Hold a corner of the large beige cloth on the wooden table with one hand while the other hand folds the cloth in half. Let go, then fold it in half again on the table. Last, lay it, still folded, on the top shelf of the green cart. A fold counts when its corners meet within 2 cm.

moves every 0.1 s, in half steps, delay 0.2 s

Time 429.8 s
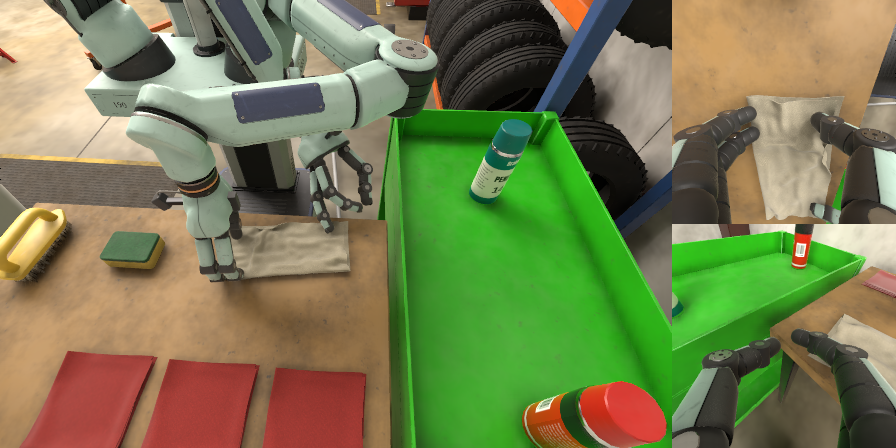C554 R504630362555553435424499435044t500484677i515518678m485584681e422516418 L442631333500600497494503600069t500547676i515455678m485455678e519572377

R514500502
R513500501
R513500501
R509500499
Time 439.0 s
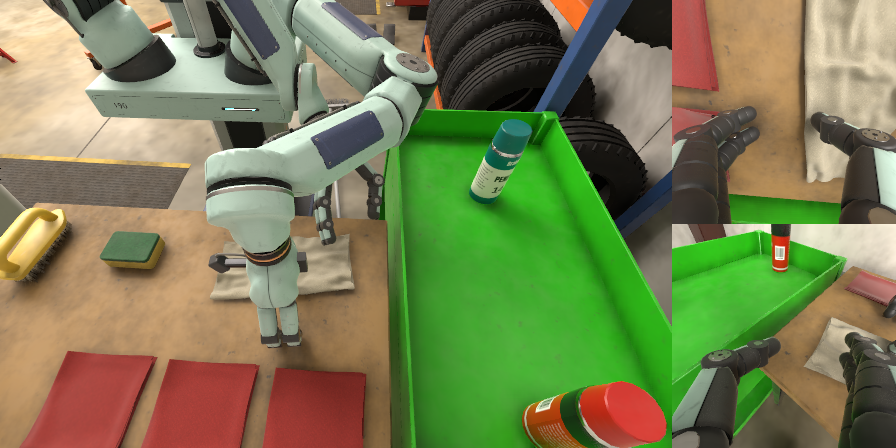C554 R506625350545556431416500445084t500484676i515591678m485590678e424517421 L470631304500600497494503600070t500547676i515455678m485455678e520577378

R499502502500494500500
R500504504500488500500 Lt500501501
R499506506500478500500
R500508511500470500500
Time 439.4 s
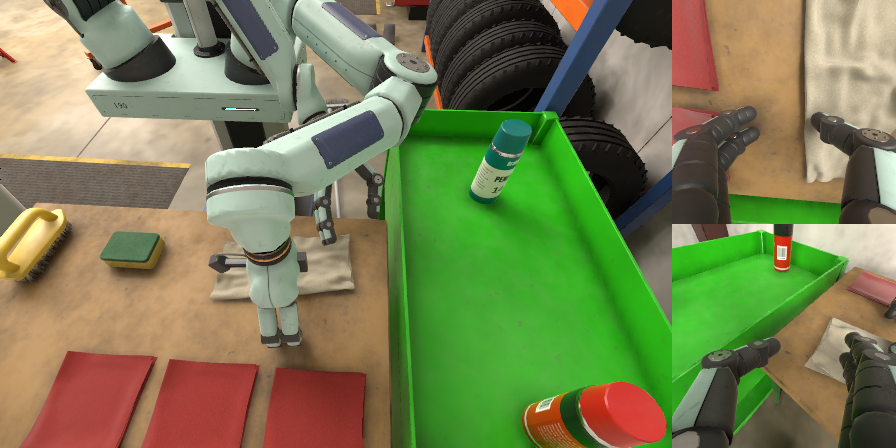C554 R506626350546556431417499444084t500484676i515591678m485590678e423517420 L470631304500600497494503600069t500547676i515455678m485455678e520577378

R498510510501470498500
R500512511501474498500
R501512507501482498500
R501512503502490501500
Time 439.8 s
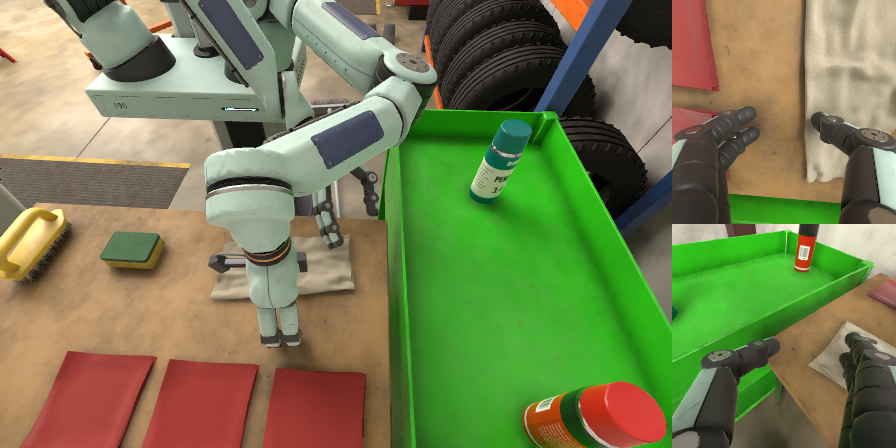C554 R506627352559556442430499429084t500484676i515591678m485590678e416516410 L470631304500600497494503600070t500547677i515455678m485455678e520577378

R502510501
R504506502500498500500
R504502506 Lt500501500
R506500507
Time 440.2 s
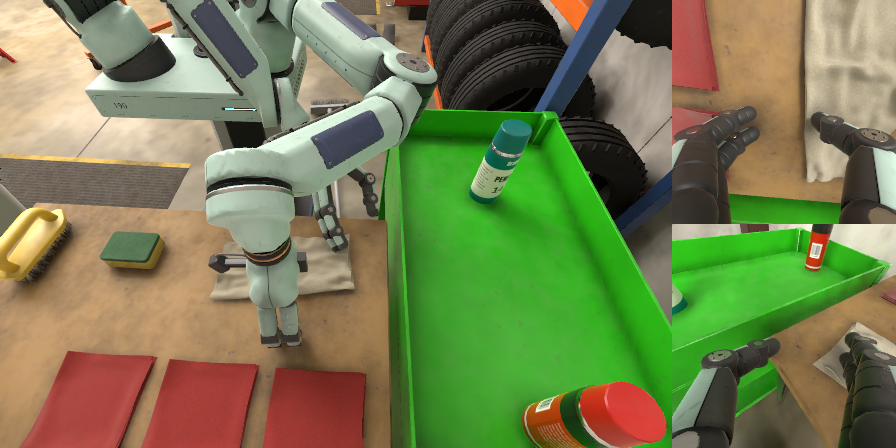C554 R506629353562556446435499424084t500484676i515591678m485590678e413518405 L470631304500600497494503600070t500547677i515455678m485455678e520577378

R509500508
R509502508
R509500510
R509498510
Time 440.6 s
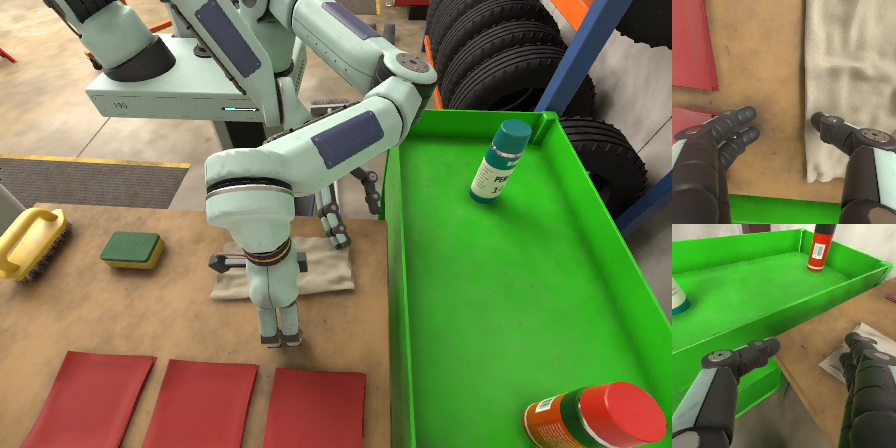C554 R508629355563556446435499424084t500484676i515591678m485590678e414518406 L470631304500600497494503600070t500547676i515455678m485455678e520577378

R508494508
R505490504
R499484502
R495478502
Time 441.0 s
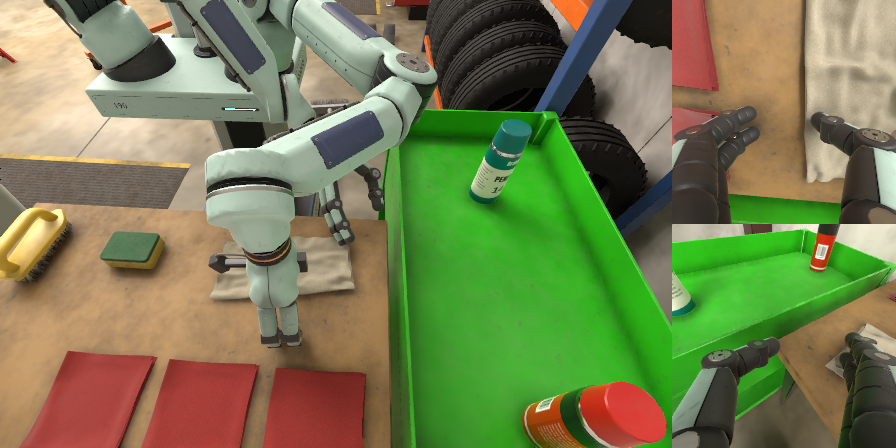C554 R509629357563556446435499424084t500484676i515591678m485590678e415518408 L470631304500600497494503600070t500547676i515455678m485455678e520577378

R481474505
R466470507
R454470511
R452470510
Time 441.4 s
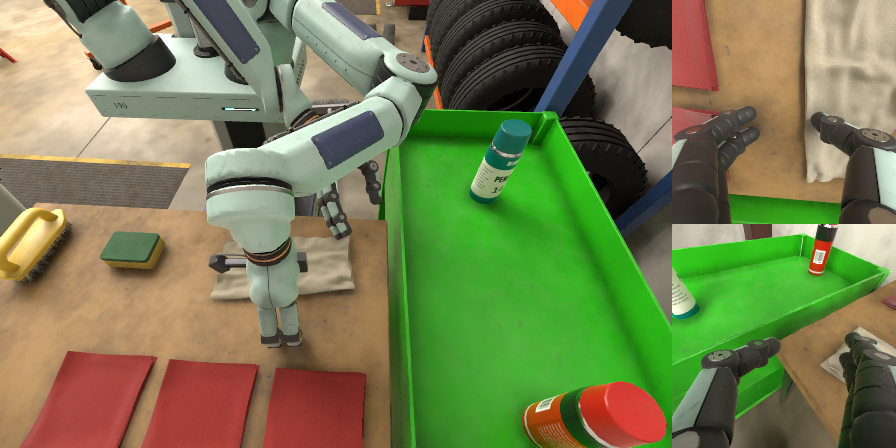C554 R508625357563556446435499424084t500484676i515591678m485590678e413514409 L470631304500600497494503600070t500547676i515455678m485455678e520577378

R462478508
R473486506
R488494503
Lt500502501
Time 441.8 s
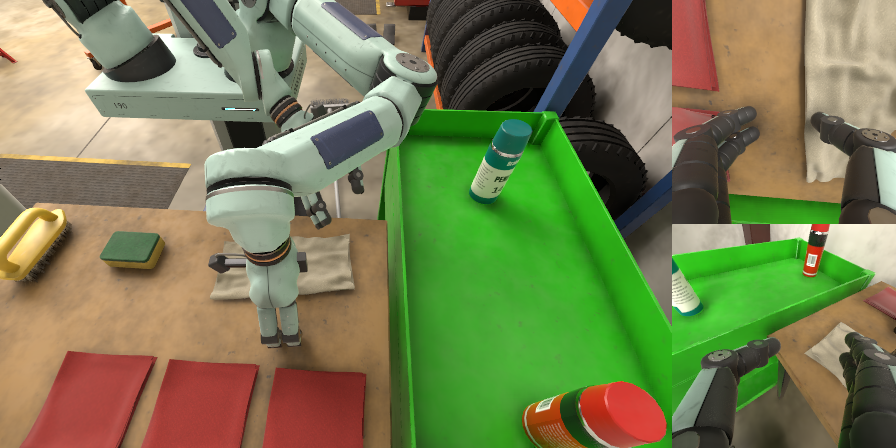C554 R498619360563556446435499424084t500484676i515591678m485590678e406506408 L470631304500600497494503600070t500547676i515455678m485455678e520577378

hold
hold
R502502496 L497504501
R504504495 L499500502
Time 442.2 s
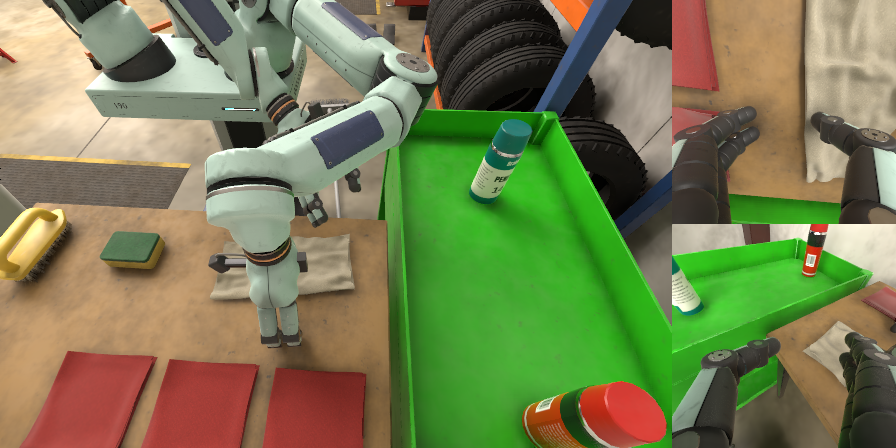C554 R497618360563556446435499424084t500484676i515591678m485590678e405505408 L470631304500600497494503600070t500547677i515455678m485455678e520577378

R509506493 L500492500
R514508493 L503484499t500501500
R517508490 L512478498t500499500
R516510487e515514500 L523476497t500499499
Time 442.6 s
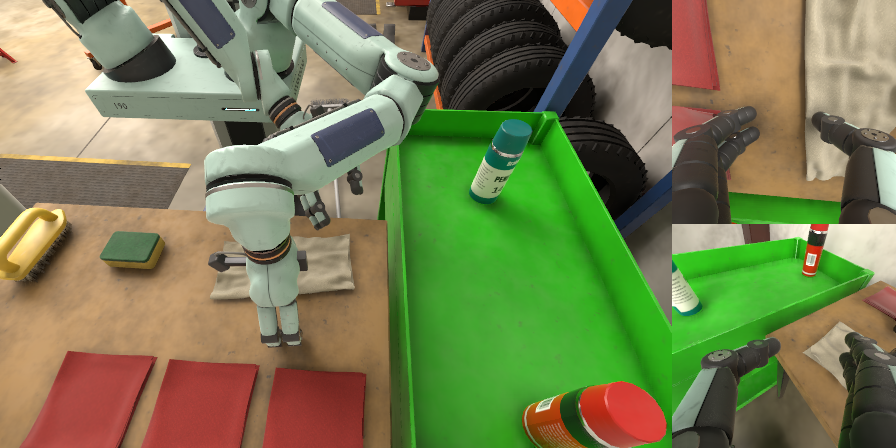C554 R498619359563556446435499424084t500484676i515591678m485590678e406506407 L471631304500600496494504600071t500548677i515455678m485455678e520577378

R516512487e515516500 L540480493
R518512488e512516498 L551484493
R517512490e512518498 L559492495
R517512490e512516498 L559498495
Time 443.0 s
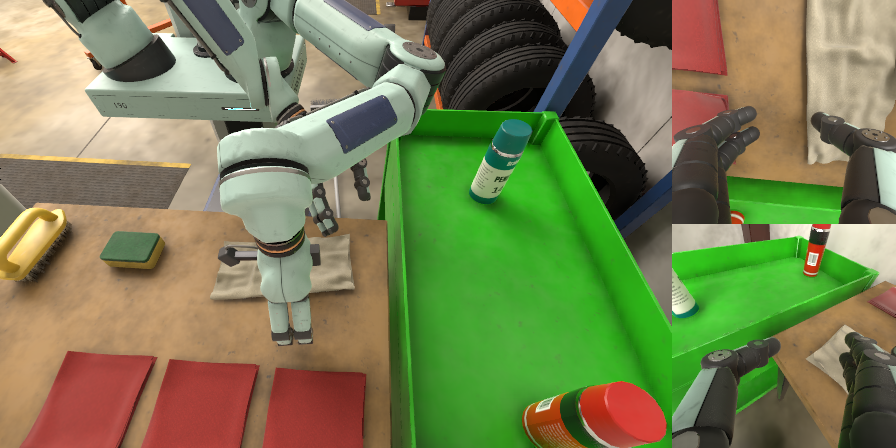C554 R502621356563556446435499424084t500484676i515591678m485590678e409509407 L477626303500600496494504600070t500547677i515455678m485455678e522574380

R515508489e510516498 L554506497
R515508491e510514498 L545512497
R511508494e507512499 L529518499
R508504497e505508498 L515520500
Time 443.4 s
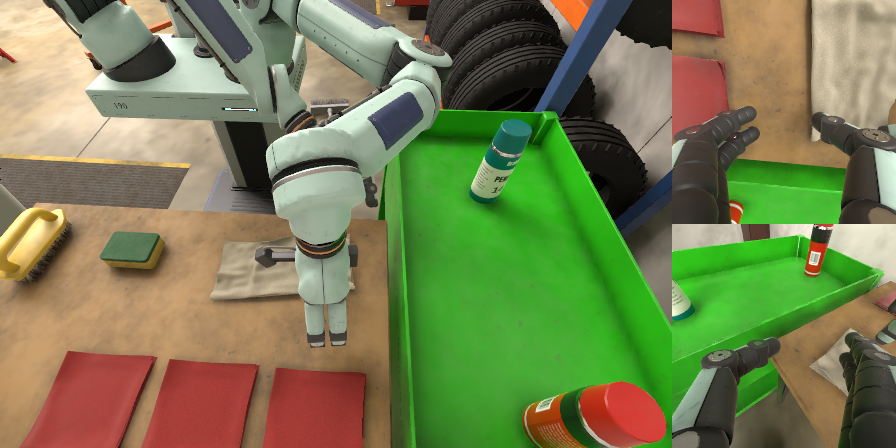C554 R506623354563556446435499424084t500484676i515591678m485590678e411513407 L489626303500600496494504600070t500547676i515455678m485455678e526574383

R503502497e503504499 L504522502
L502520501
L499518502
L500512500
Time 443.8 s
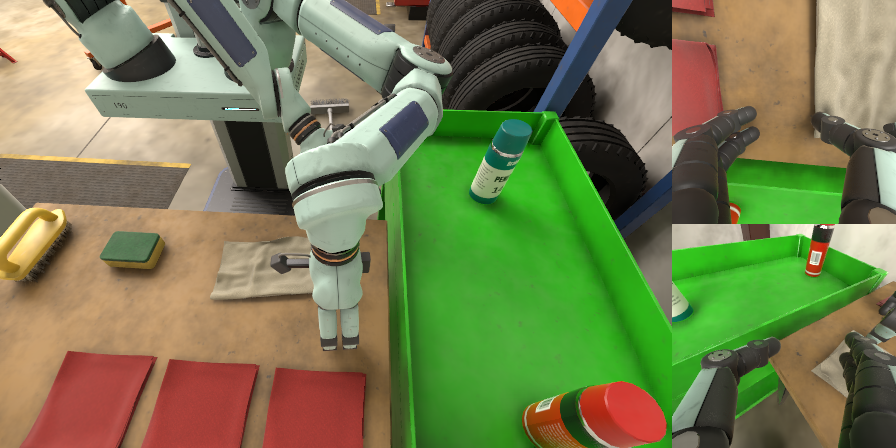C554 R507624353563556446435499424084t500484676i515591678m485590678e412514407 L492630303500600496494504600070t500547676i515455678m485455678e527578385

hold
Lt500500501
hold
hold
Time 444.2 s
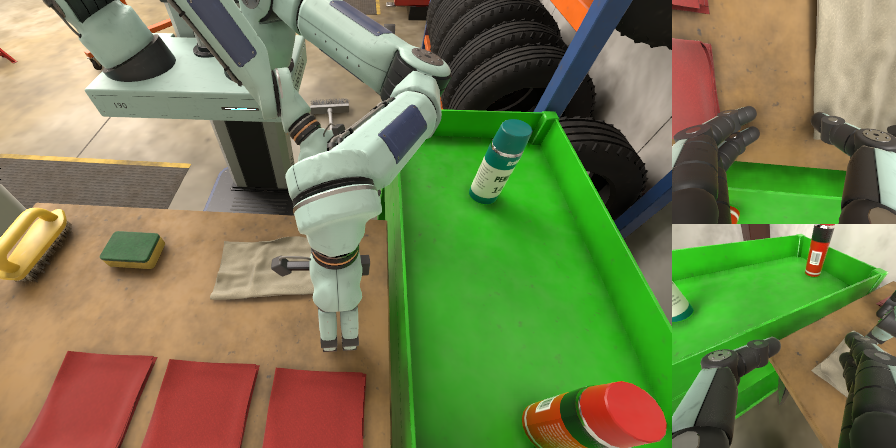C554 R507624353563556446435499424084t500484676i515591678m485590678e412515407 L492631303500600496494504600070t500547676i515455678m485455678e527579385

R500502500
R501506498
R502512496
R502518496
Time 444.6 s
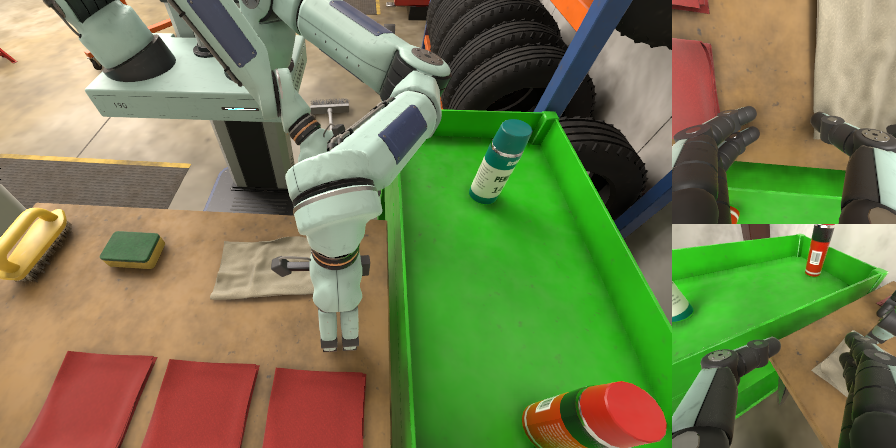C554 R507625353563556446435499424084t500484676i515591678m485590678e412515407 L492631303500600497494503600070t500547676i515455678m485455678e527578385

R502518496
R502516496
R501512498
R502508501
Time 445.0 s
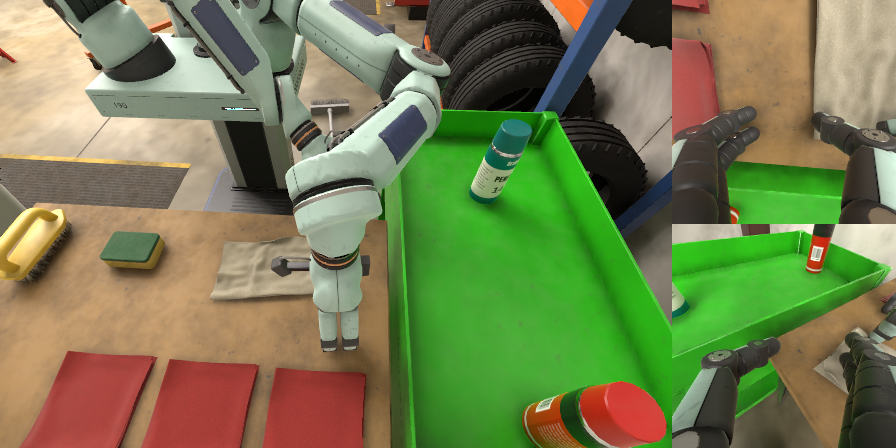C554 R507628353563556446435499424084t500484676i515591678m485590678e413517405 L492631303500600497494503600070t500547677i515455678m485455678e527578385

R501502503
R501500507
R500500511
R502500512
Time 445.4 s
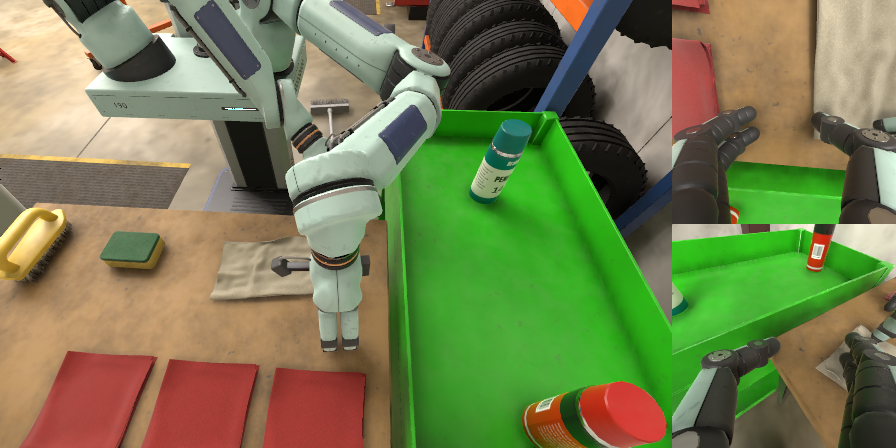C554 R508629353563556446435499424084t500484676i515591678m485590678e414519405 L492631303500600497494503600070t500547677i515455678m485455678e527578385

R502500512
R502500512
R501500509 Lt500499501
R500502504
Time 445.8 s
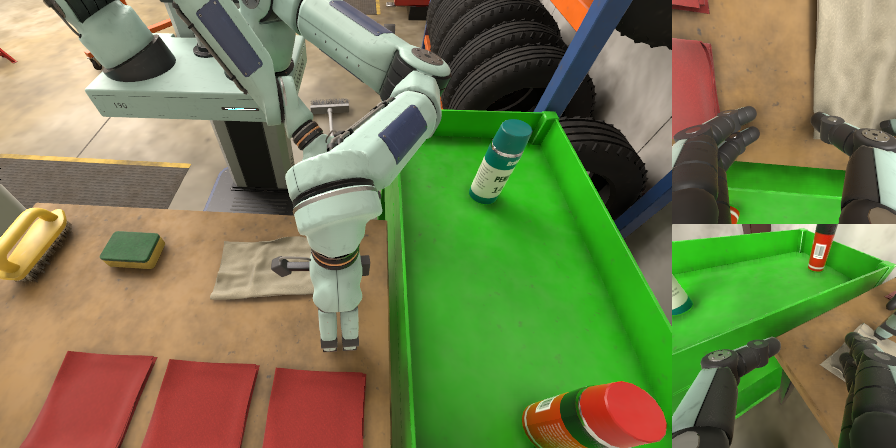C554 R508629355563556446435499424084t500484676i515591678m485590678e414518406 L492631303500600497494503600070t500547677i515455678m485455678e527578385

hold
hold
R500500500
hold
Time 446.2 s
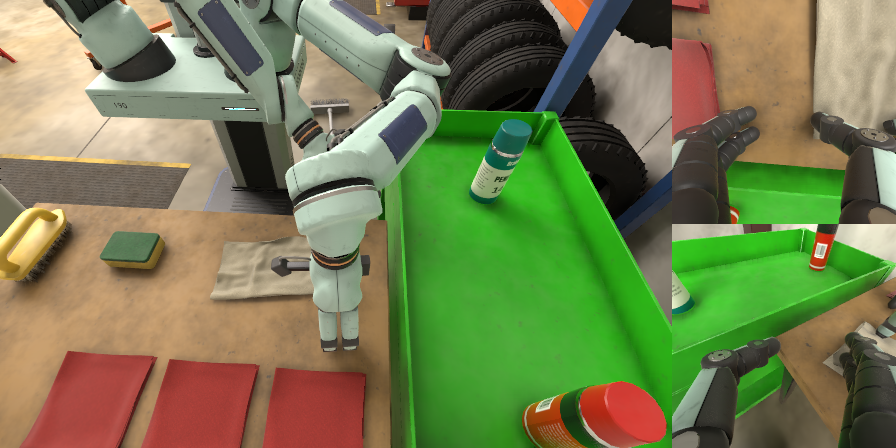C554 R508630357563556446435499424084t500484676i515591678m485590678e415518407 L492631303500600497494503600070t500547677i515455678m485455678e527578385

hold
R501496498
R500492496
R499488491
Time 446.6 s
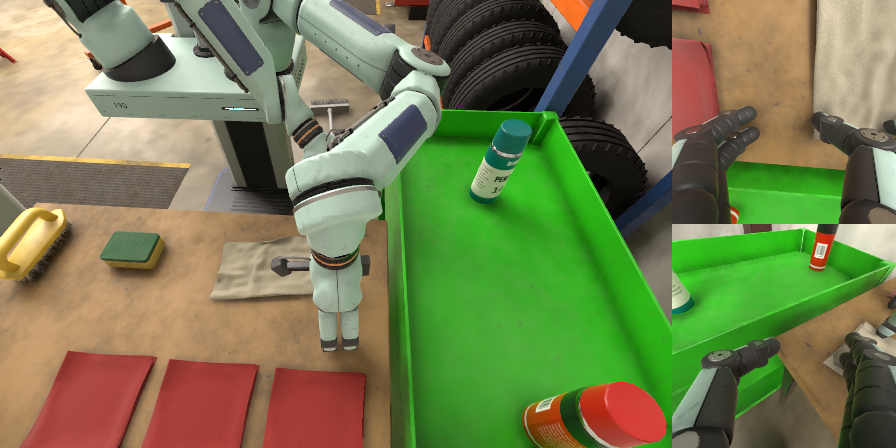C554 R508630357563556446435499424084t500484676i515591678m485590678e415518407 L492631303500600497494503600070t500547677i515455678m485455678e527578384

R497488486
R497492481 Lt500500499
R497498477
R498506480
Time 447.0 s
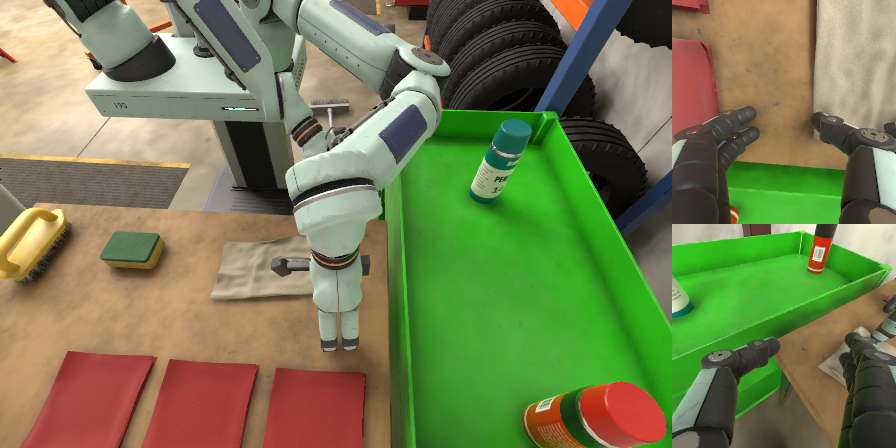C554 R508627355563556446435499424084t500484676i515591678m485590678e414517407 L492631303500600497494503600070t500547677i515455678m485455678e527578384

R499510487
R500512496 Lt500500501
R500512500
R499508502
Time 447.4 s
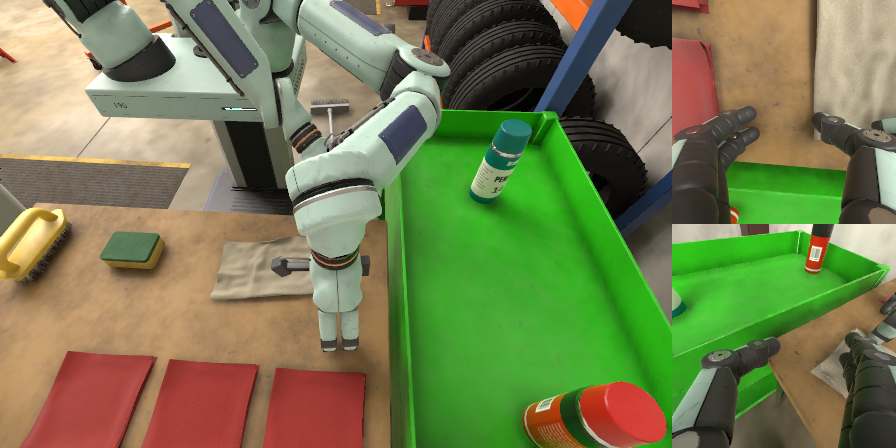C554 R507628351563556446435499424084t500484676i515591678m485590678e413518404 L492631303500600497494503600070t500547676i515455678m485455678e527578385

R499504502
R501502507
R502502510
R502500512
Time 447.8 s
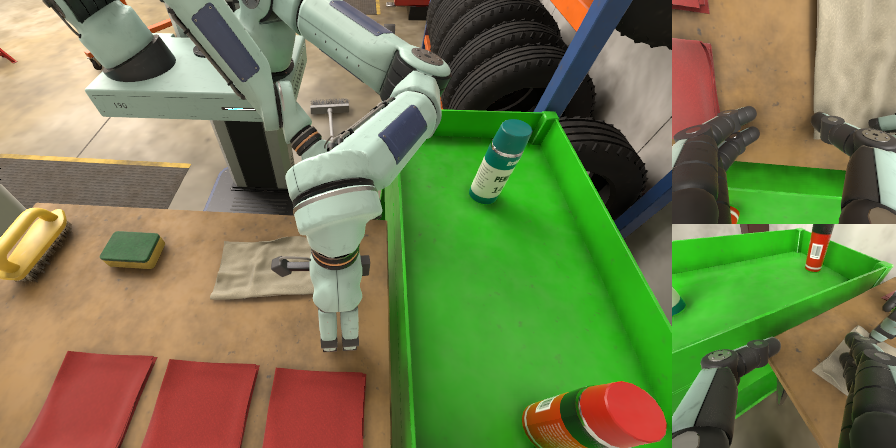C554 R507630352563556446435499424084t500484676i515591678m485590678e413519404 L492631303500600497494503600070t500547676i515455678m485455678e527578385

R502500512
R502500512
R502500512
R501500509
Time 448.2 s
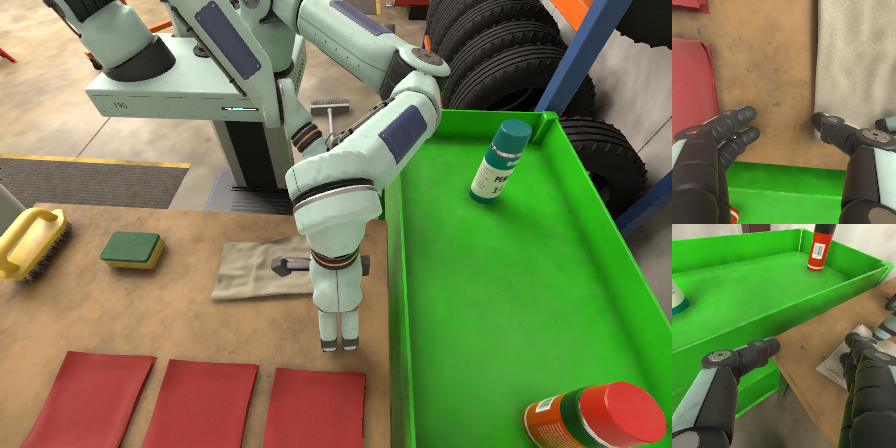C554 R508630354563556446435499424084t500484676i515591678m485591678e414519405 L492631303500600497494503600070t500547676i515455678m485455678e527578385

Lt500499501
R501500503
hold
hold
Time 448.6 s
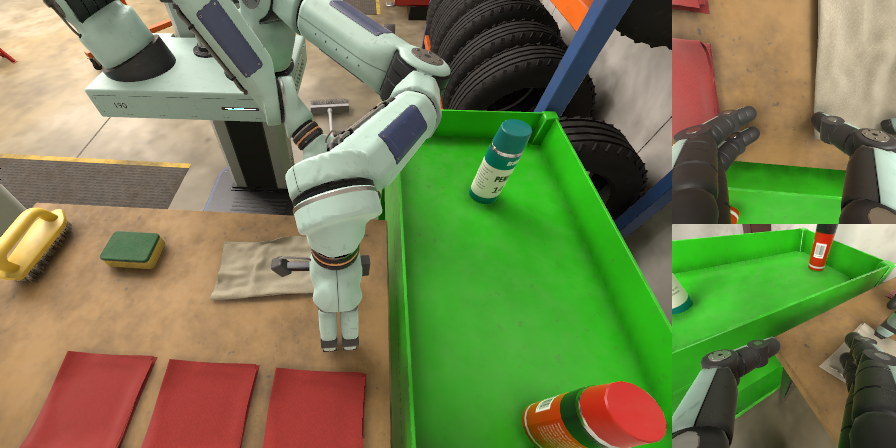C554 R508630356563556446435499424084t500484676i515591678m485591678e414518406 L492631303500600497494503600070t500547676i515455678m485455678e527578385

hold
R501498498
R501494498
R498488499
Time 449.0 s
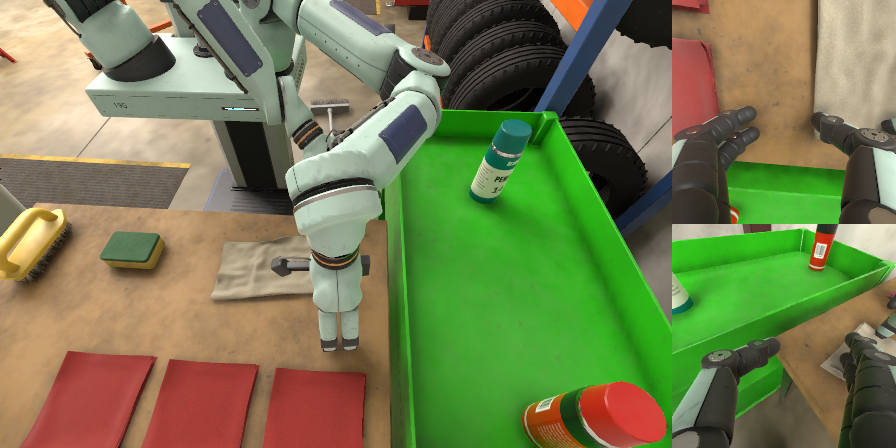C554 R508630356563556446435499424084t500484676i515591678m485591678e414518406 L492631303500600497494503600070t500547677i515455678m485455678e527578385

R495482502e496482509
R483478510e490474509 L500504500
R471476518e480466507 L500500500
R453474528e471460503 L500492500
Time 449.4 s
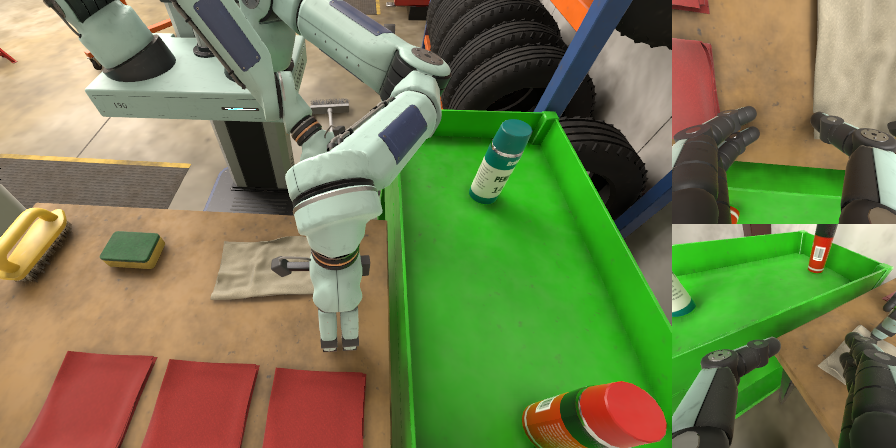C554 R507627356563556446435499424084t500484676i515591678m485591678e414516407 L492631303500600497494503600070t500547677i515455678m485455678e527578384

R442472534e465454505 L501482503498498499500t500501500e505496504
R437472536e463454504 L505476513497494497500t500501500
R434474537e462456503 L511476524497486497500
R429476535e458458502 L521476537498478495500t500500499
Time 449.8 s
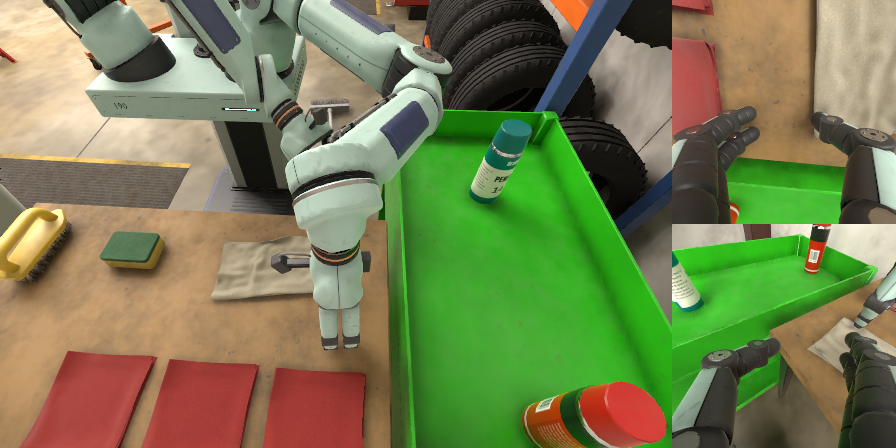C554 R497621362563556446435499424084t500484676i515591678m485591678e408508408 L492629303500600496493504600070t500547677i515455678m485455678e527578385

R424480530e456462501 L528478547498472495500
R423484528e455466498 L529480554498472495500
R425486527e458470497 L528484556498474495500
R443490521 L523492558500482496500
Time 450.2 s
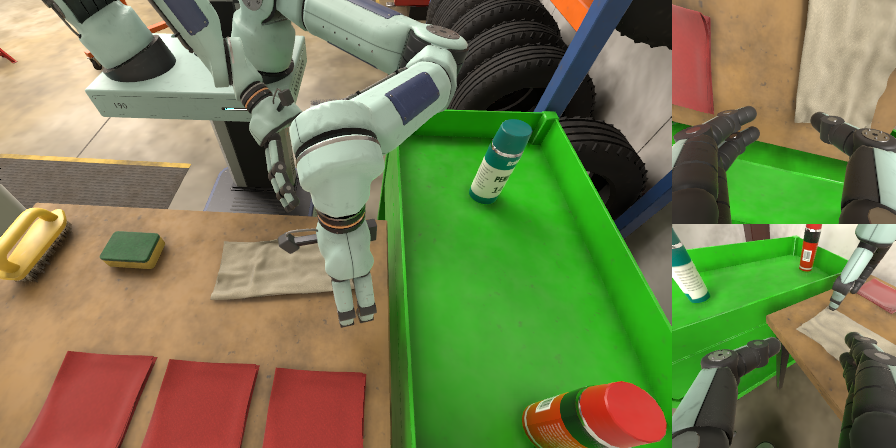C554 R481616369563556446435499424084t500484676i515591678m485591678e399499408 L497624311505600494477507597070t500547676i515455678m485455678e534572391

R462494512 L518502560501490498500
R482498506 L514510563e530498546
L512512564502498501500e531508550
R500500500 L510512563
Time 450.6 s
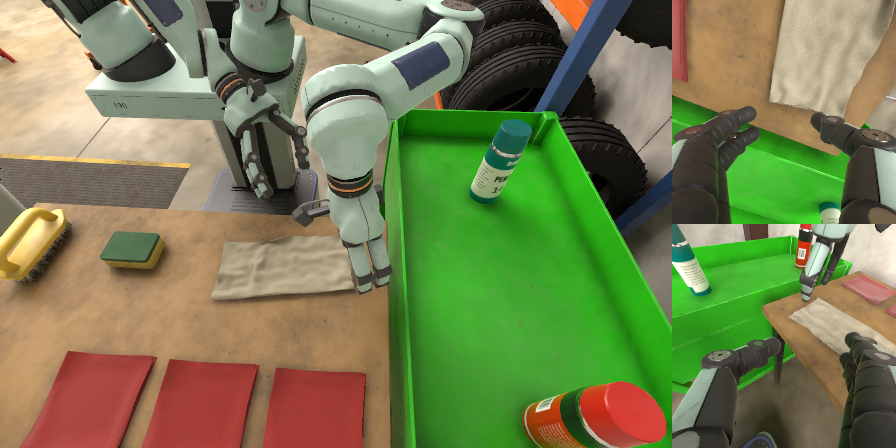C554 R470614373563556446435499424084t500484676i515591678m485591678e392494408 L501623324509599493466509594070t500547676i515455678m485455678e542566401

L510512559
R500500500 L507510544
L505506528
L501502513
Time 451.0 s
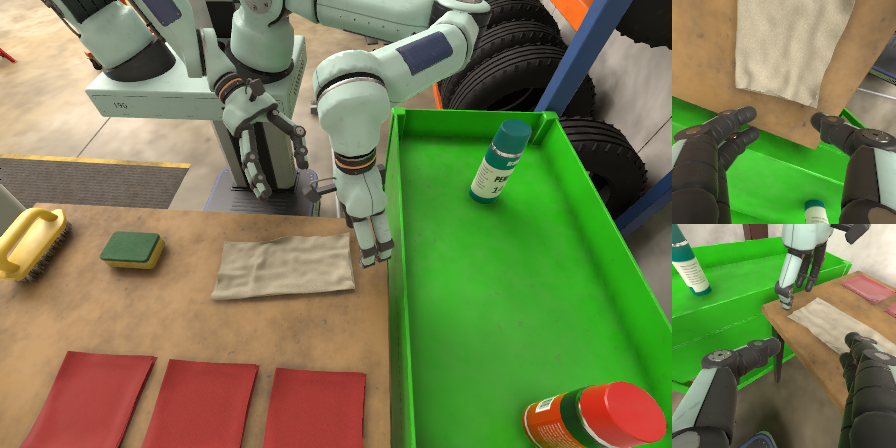C554 R470614373563556446435499424084t500484676i515591678m485591678e391494408 L503626337509599494465509593070t500547676i515455678m485455678e548567412

L500500504e501506503
hold
hold
R489498500502500501500t500480502i500478503m500478503 L494498498500494500500t500502500i500498500m500498500
